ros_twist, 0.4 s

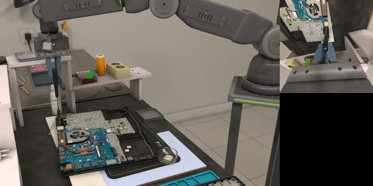R 599 186 210, 0 0 -100, 73 68 0, 13. Camera 42 901 477, 34 -87 -36, -93 -36 0

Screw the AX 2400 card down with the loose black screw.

twist: {linear: {x: -0.005, y: -0.006, z: 0.002}, angular: {x: 0.02, y: 0.01, z: -1.68}}
gripper: {position: 0.007}
